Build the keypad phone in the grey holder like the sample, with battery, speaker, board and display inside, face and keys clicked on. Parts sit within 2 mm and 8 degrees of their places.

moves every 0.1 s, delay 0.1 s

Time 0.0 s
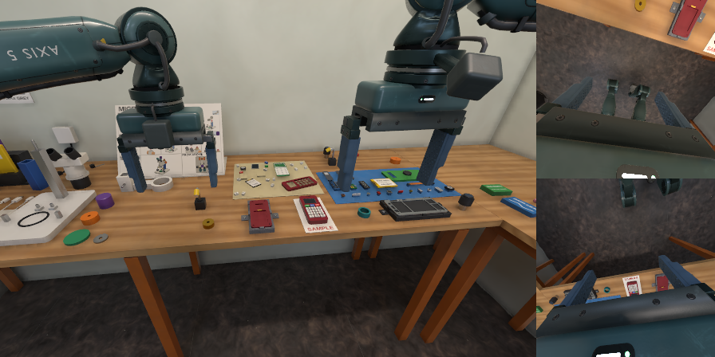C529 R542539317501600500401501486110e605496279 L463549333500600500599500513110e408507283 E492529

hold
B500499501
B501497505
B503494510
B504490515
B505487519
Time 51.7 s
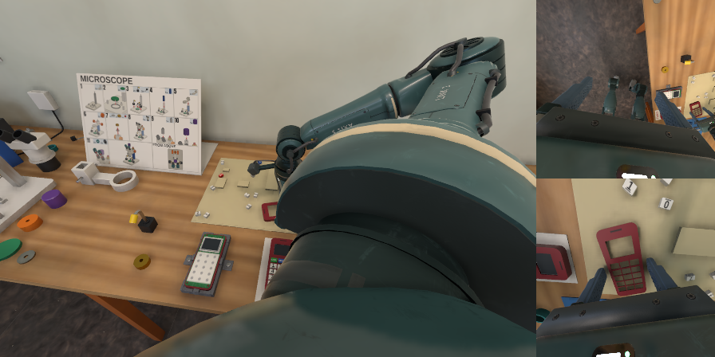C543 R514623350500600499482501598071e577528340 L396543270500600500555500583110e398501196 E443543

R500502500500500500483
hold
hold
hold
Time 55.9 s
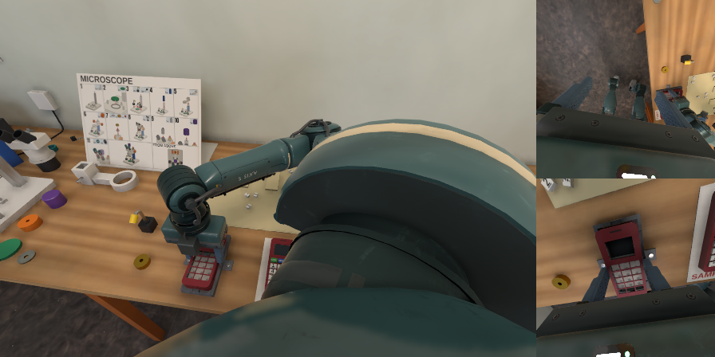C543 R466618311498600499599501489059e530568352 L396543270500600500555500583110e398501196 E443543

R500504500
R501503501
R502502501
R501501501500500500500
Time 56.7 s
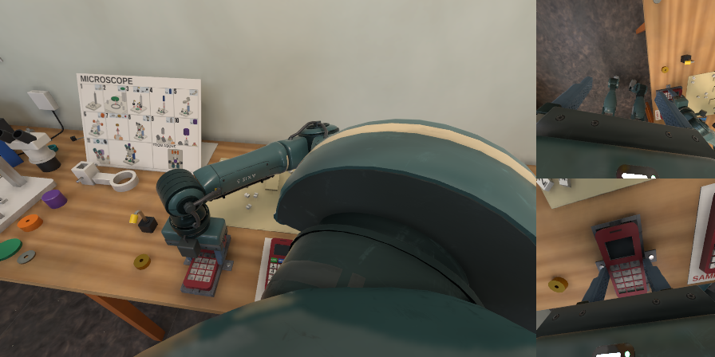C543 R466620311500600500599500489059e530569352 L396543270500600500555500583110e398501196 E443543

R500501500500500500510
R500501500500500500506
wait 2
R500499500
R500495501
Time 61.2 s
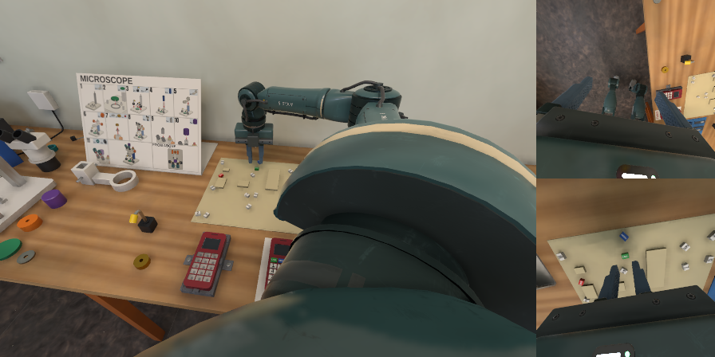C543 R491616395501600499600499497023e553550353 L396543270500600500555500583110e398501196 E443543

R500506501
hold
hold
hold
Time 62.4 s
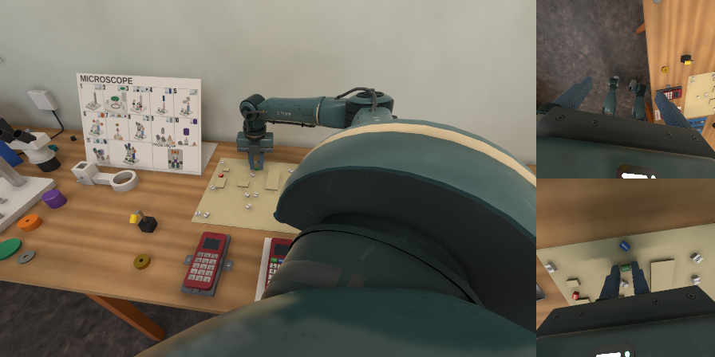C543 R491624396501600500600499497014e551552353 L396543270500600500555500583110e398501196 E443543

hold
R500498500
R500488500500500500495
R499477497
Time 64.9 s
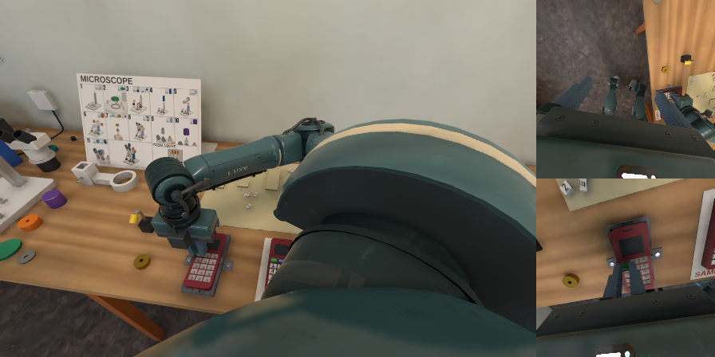C543 R462615313500600500599500489013e526567352 L396543270500600500555500583110e398501196 E443543

hold
R500502501497501503500
R499504502494501506500
R499505501495500505500
R500504500
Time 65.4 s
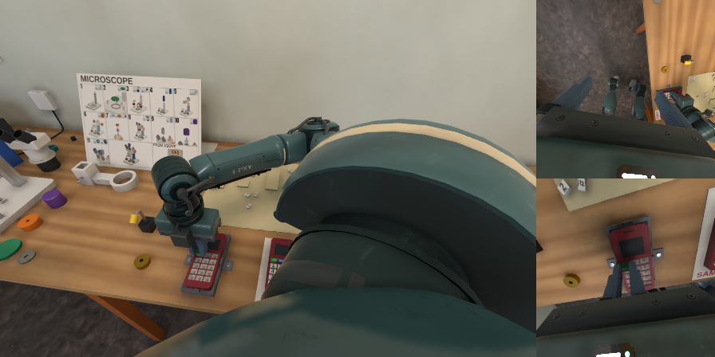C543 R462616314496600496599503488013e530567353 L396543270500600500555500583110e398501196 E443543

R501502501
R502501502
R501501501503500497500
R499502499506500494500
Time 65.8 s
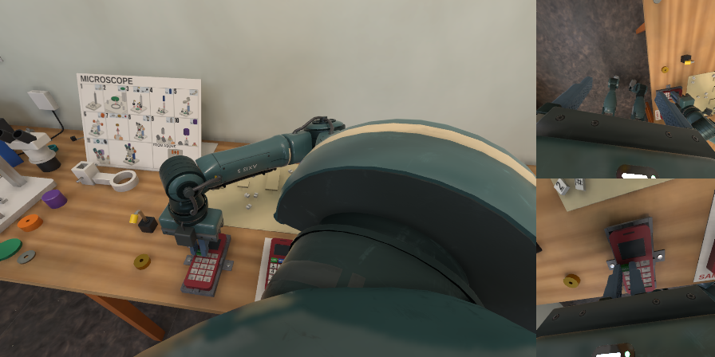C543 R463617314494600494599505488013e532566353 L396543270500600500555500583110e398501196 E443543

R499502499505500495500
hold
R500500500501500500500
hold
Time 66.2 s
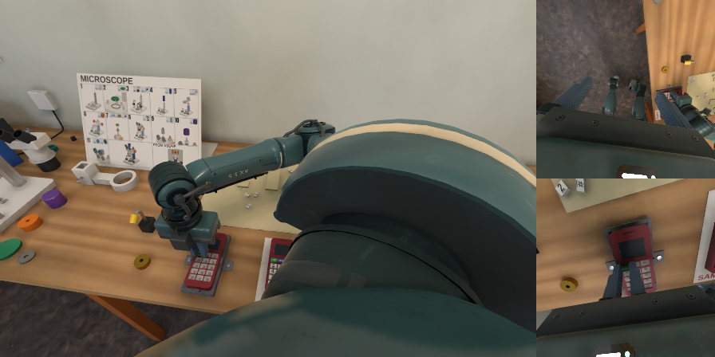C543 R463618314500600500599500488013e527568352 L396543270500600500555500583110e398501196 E443543

hold
R500500500500500500510
R500500500500500500506
hold
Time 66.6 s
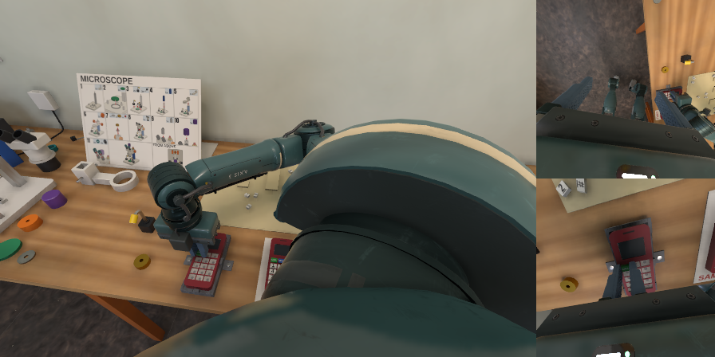C543 R462618314500600501599500488021e527568352 L396543270500600500555500583110e398501196 E443543

hold
R500499500
R500497500
R500495500
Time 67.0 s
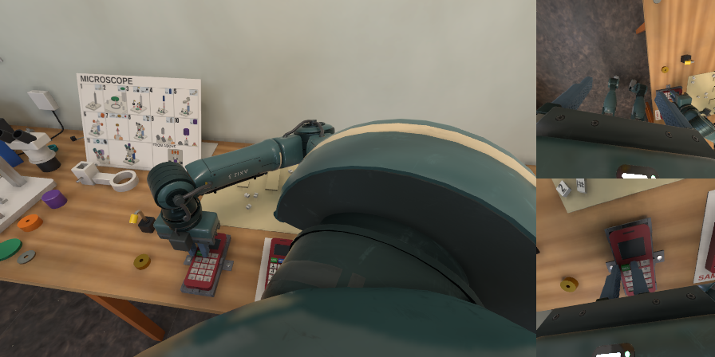C543 R462618314500600501599500488019e527568352 L396543270500600500555500583110e398501196 E443543

R500496500
hold
hold
R500500500500499500488
hold
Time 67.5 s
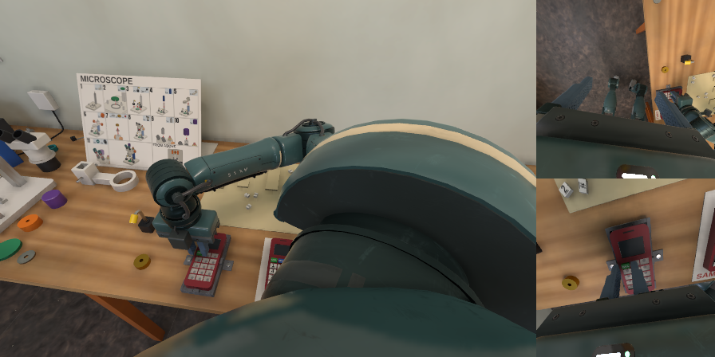C543 R462616314500600501599500489019e527568352 L396543270500600500555500583110e398501196 E443543

hold
hold
hold
R500504500
R500508500
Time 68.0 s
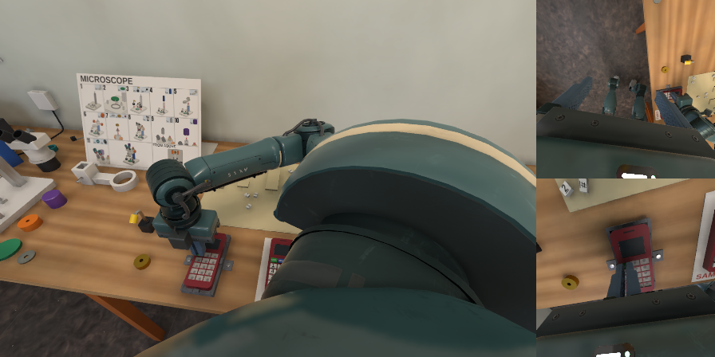C543 R462616314500600501599500489005e527568352 L396543270500600500555500583110e398501196 E443543

R500509500
R500507500
hold
hold
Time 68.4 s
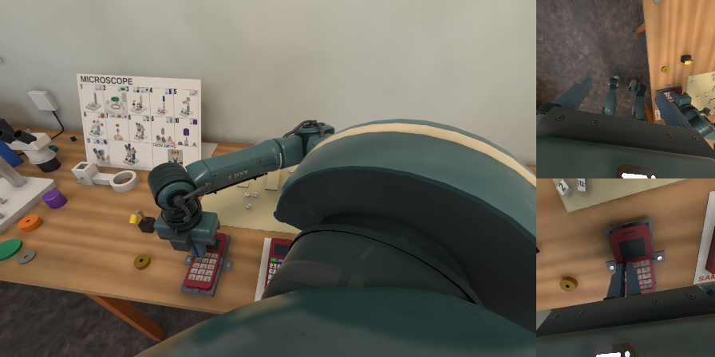C543 R462618314500600501599500489005e527568352 L396543270500600500555500583110e398501196 E443543

R502496504499502500500
R505487512499504500500
R510486530500508500500
R516493546500512500518
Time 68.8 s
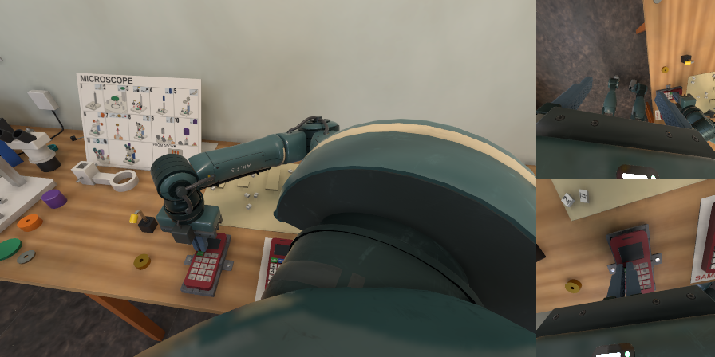C543 R464615317500600500599500485005e529567353 L396543270500600500555500583110e398501196 E443543

R520499556500515500500
R521500560501516500500
R521500560501517500500
R520500560500517500500
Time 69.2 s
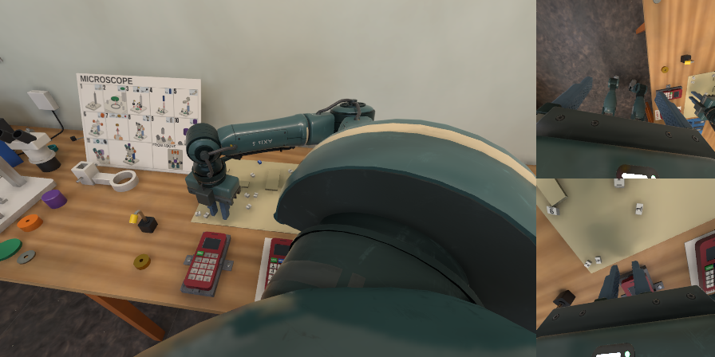C543 R472614341500600501593500464023e544558354 L396543270500600500555500583110e398501196 E443543

R520500560500516500500
R521499560500516500500
R521499560500516500500
R521500559501516500500
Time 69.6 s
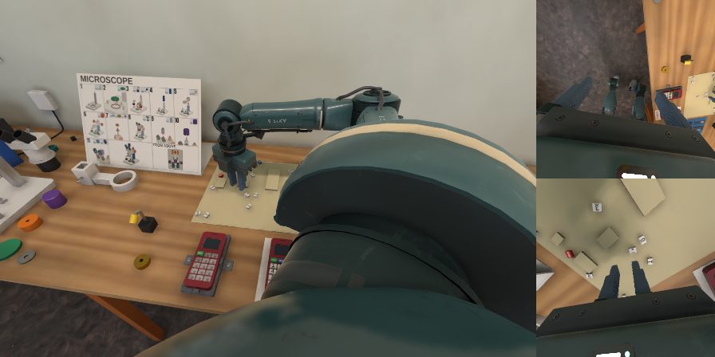C543 R481614367500600500582499442023e553551353 L396543270500600500555500583110e398501196 E443543

R520500559501516500500
R520501559500516500500
R519501556500516500500e488502504
R517503550500514500500
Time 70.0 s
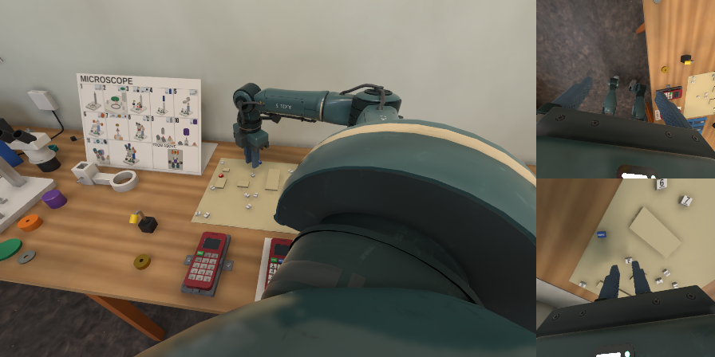C543 R489614392501600499566499424023e553551353 L396543270500600500555500583110e398501196 E443543

R511511533501509500500
R505519515501504499500
R501515505
R500506501
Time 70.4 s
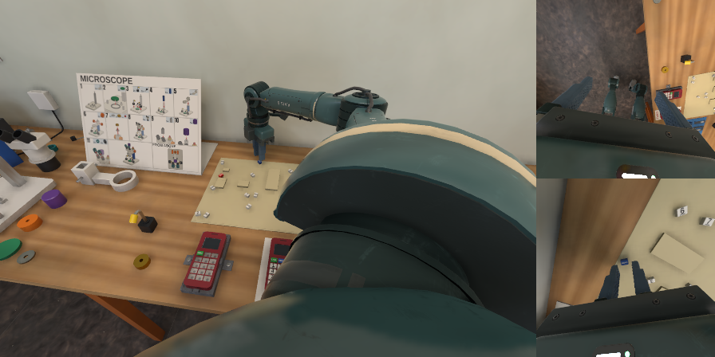C543 R494619405501600500556499417023e548553354 L396543270500600500555500583110e398501196 E443543

hold
hold
hold
R499505500
R499510500
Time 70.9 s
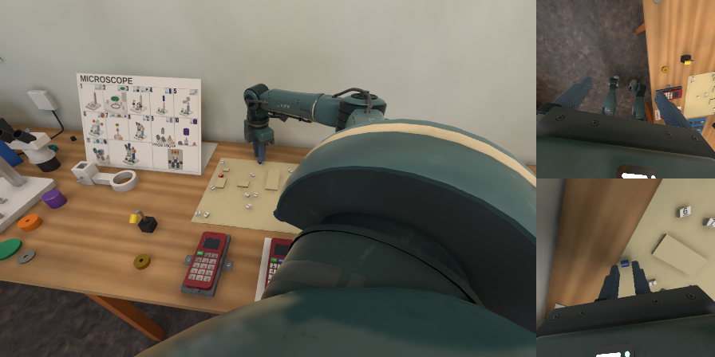C543 R494620405501600500556500417023e548553354 L396543270500600500555500583110e398501196 E443543

R499510500
R500507501
R500504500
R500502500500500500486
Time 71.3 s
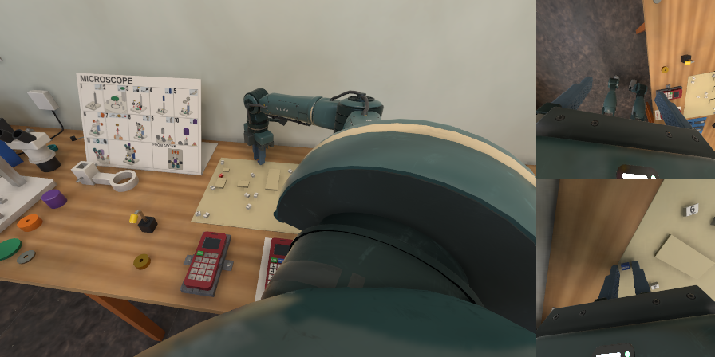C543 R493623405501600500556500417023e547555354 L396543270500600500555500583110e398501196 E443543

hold
hold
hold
R500498500
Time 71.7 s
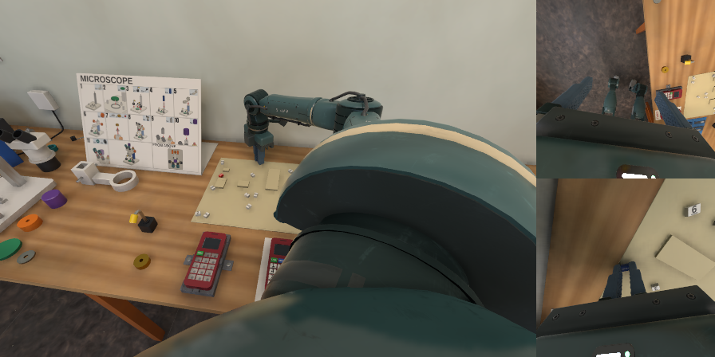C543 R493624405501600500556500417013e547555354 L396543270500600500555500583110e398501196 E443543

R500487499500500500495
R499475496
R494472480500495500500
R488477462500489500500
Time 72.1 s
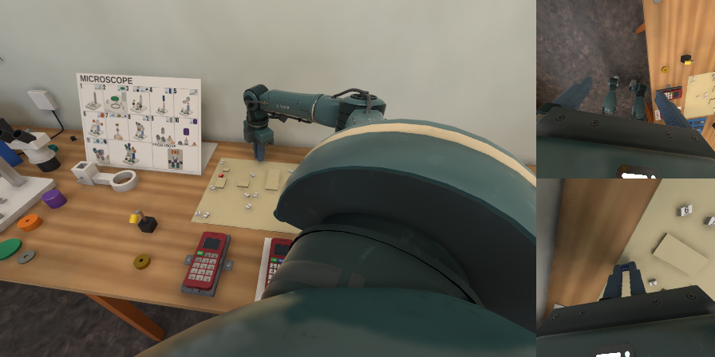C543 R493619404501600500556500417013e548553354 L396543270500600500555500583110e398501196 E443543

R485487449500486500500
R483495442499484500500
R482500438499483500500
R482501438499483500500
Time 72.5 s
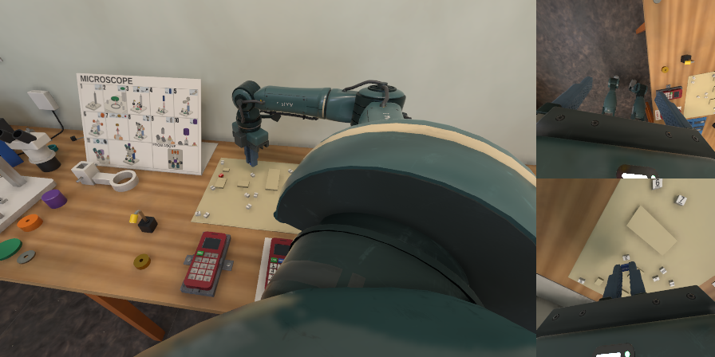C543 R487612384501600501571500430013e555549353 L396543270500600500555500583110e398501196 E443543

R482501438499483500500
R481502437499483500500
R481501438500484500500
R482500438499484500500
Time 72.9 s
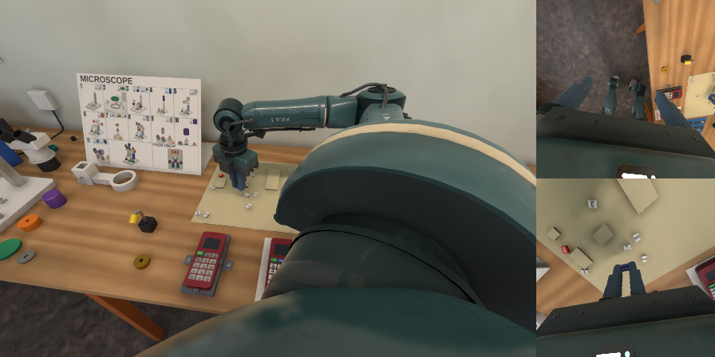C543 R480612358500600501586500449013e554550353 L396543270500600500555500583110e398501196 E443543

R482500439499483500500e474516504
R482501439500483500500e468520503
R482501442500485500500e463522501
R484501446499486500500e462522499
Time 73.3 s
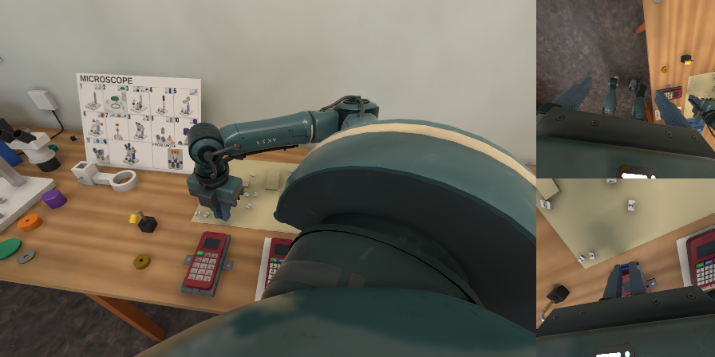C543 R472612332500600501596500472013e544557354 L396543270500600500555500583110e398501196 E443543

R488505459499489500500
R493510475500493500500
R497508488
R499504496
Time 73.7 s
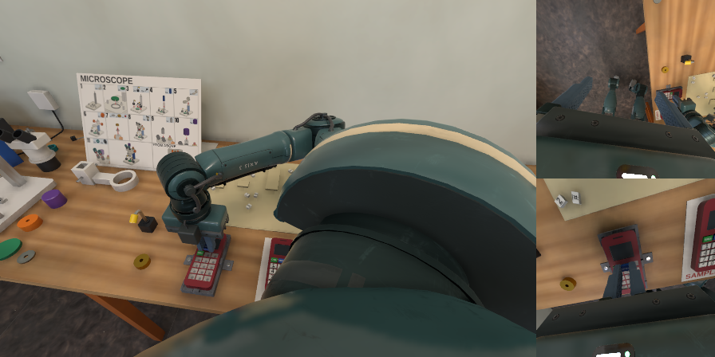C543 R467615313500600501599500489013e530566353 L396543270500600500555500583110e398501196 E443543

hold
hold
hold
R499502501496500503500
